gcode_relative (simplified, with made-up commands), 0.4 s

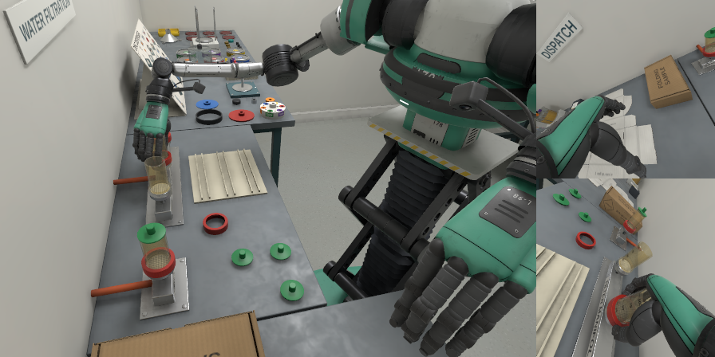R 507 -441 91, 8 -4 -100, 60 80 2, 54, tips 15 13 124, 22 82 125, 4 82 125, -12 77 122, -28 80 109. L 440 270 287, 1 0 -100, -100 0 -1, 96, tips 15 12 123, 21 -106 124, 4 -106 125, -13 -107 122, -28 -104 102. Camera 714 331 585, -48 -64 -60, -82 57 3

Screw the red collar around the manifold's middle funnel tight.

T1 G91 G1 X2.3 Y3.1 Z-0.8 A0.2 B0.5 C-46.1 S38.5
T1 M100 (thumb) 1.3 1.3 0.7
T1 M100 (index) -0.5 -2.6 0.0
T1 M100 (middle) 0.0 -2.8 -0.2
T1 M100 (ring) 0.0 -1.7 0.0
T1 M100 (little) 0.0 -2.7 0.0
T2 G91 G1 X-0.4 Y0.6 Z0.0
